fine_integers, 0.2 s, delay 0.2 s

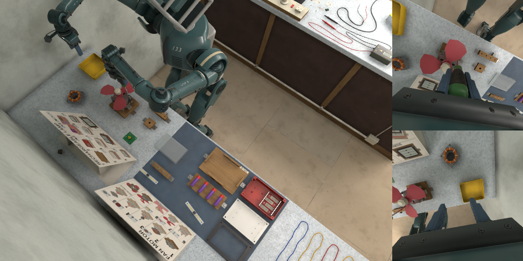R 471 -323 295, 1 0 -100, 18 -98 0, 56. L 386 -52 248, 0 0 -100, -37 93 0, 29. Base. Camera 599 780 1422, -25 -31 -92, -77 64 0
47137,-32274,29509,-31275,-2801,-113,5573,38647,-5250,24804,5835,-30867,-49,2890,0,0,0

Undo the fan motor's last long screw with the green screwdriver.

47169,-32276,29495,-31276,-2801,-106,5572,38843,-5299,24609,19653,-24497,-30,98,0,15,1
